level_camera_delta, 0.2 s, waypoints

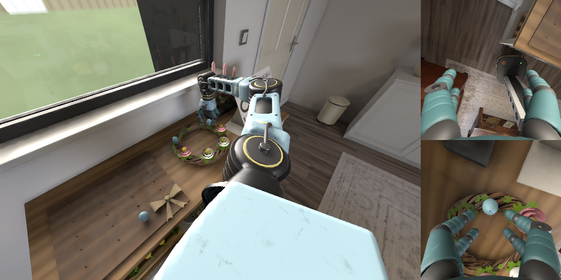R -13 493 645, 0 100 0, 93 0 -38, 48, tips 19 -33 131, 19 31 131, -19 30 131, -19 -30 131. L -390 299 -248, 0 100 0, 39 0 92, 112, tips 19 66 131, 19 -66 131, -19 -66 131, -19 66 131. Base. Head -67 45. Camera 582, 0 71 70, 100 0 0

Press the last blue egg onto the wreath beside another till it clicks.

R484455467500509500497t500503500i500499500m500501500r500499500 L500500500 B500500500
